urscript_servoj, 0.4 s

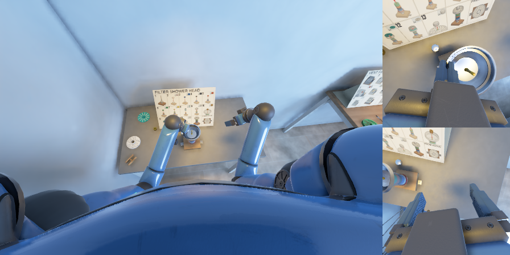R joints 22 1 129 18 -109 -33, 458 -299 275, 41 15 -90, 34 -94 0, 94. L joints -29 5 108 1 -89 -2, 486 -10 190, 35 -21 -91, -51 -86 0, 5. Torso joints 797. Base. Camera 95 -8 905, 48 -6 -88, -12 -99 0
servoj([0.3883, 0.0138, 2.2592, 0.3173, -1.9096, -0.5762]) # right
rq_move(0) # right
servoj([-0.4989, 0.0853, 1.8911, 0.0172, -1.5599, -0.0337]) # left
rq_move(242) # left
set_torso([0.797])
set_base([0.000, 0.000, 0.0000])

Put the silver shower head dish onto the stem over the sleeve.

servoj([-0.4979, 0.0861, 1.8860, 0.0186, -1.5572, -0.0359]) # left
rq_move(212) # left
set_base([0.000, 0.000, 0.0001])
